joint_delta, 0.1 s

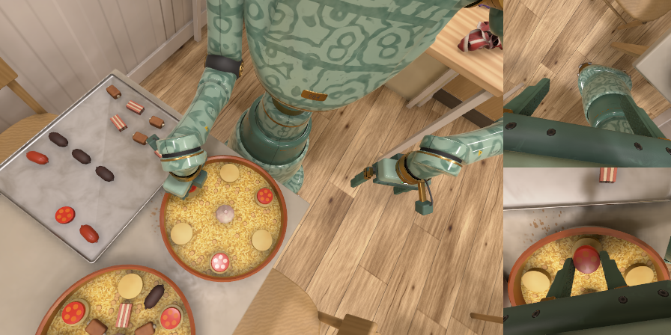R joints 6 -5 7 110 118 145 41, 359 -258 839, 0 1 -100, -95 30 0, 40. L joints 32 52 -59 128 87 -114 103, 301 217 890, 0 -1 -100, 0 -100 1, 110. Torso joints 401. Base. Camera 554 -181 1518, -36 10 -93, -12 98 15

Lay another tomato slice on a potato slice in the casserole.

R492497502478546434548499 L499500500499499501499500 B500500500
